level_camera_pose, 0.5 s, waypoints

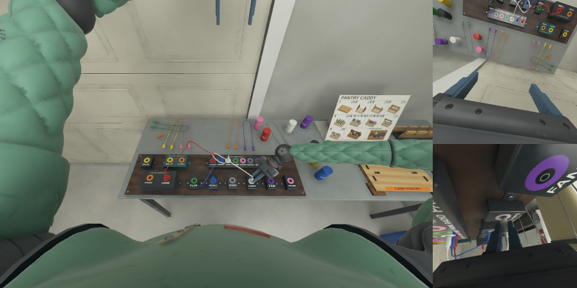R 195 751 305, -66 65 -38, 49 0 -87, 13. L 67 183 703, 0 100 0, -100 0 0, 110. Base. Head 0 54. Camera 817, 0 81 58, 100 0 0
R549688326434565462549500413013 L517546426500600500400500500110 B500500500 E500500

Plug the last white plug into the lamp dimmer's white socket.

R548691326435566463549500413000
